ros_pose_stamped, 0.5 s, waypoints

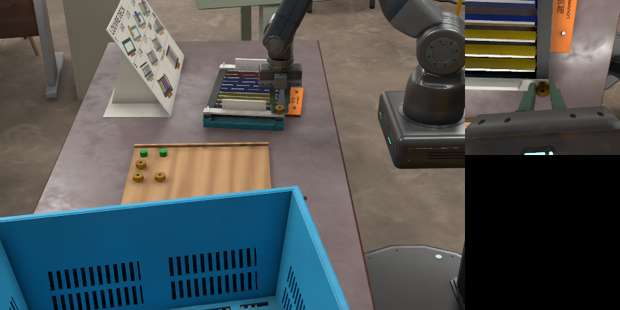R 429 -149 60, 0 0 -100, -100 1 0, 24. Base. Camera 516 1531 951, 2 -85 -53, -100 -1 -2
pose: {position: {x: 0.4291, y: -0.1494, z: 0.0603}, orientation: {x: 0.704, y: -0.710, z: 0.002, w: 0.001}}
gripper: {position: 0.0244}
base: {forward: 0.0000, left: 0.0000, turn_left: 0.000}

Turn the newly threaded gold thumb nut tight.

pose: {position: {x: 0.4291, y: -0.1470, z: 0.0596}, orientation: {x: 0.216, y: -0.976, z: 0.000, w: -0.001}}
gripper: {position: 0.0004}
base: {forward: -0.0001, left: 0.0001, turn_left: 0.000}
